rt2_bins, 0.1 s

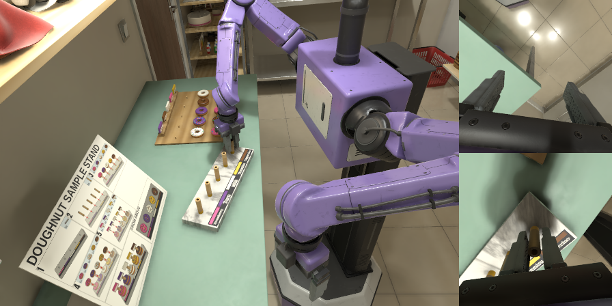R 374 -134 61, -1 0 -100, -93 -36 1, 23. L 334 440 171, 0 0 -100, -34 94 0, 94. Base. Camera 472 741 780, -7 -76 -65, -98 18 -10

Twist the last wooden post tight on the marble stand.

0 128 127 127 128 128 171 192 128 128 128 128 128 128 0 128 128 128
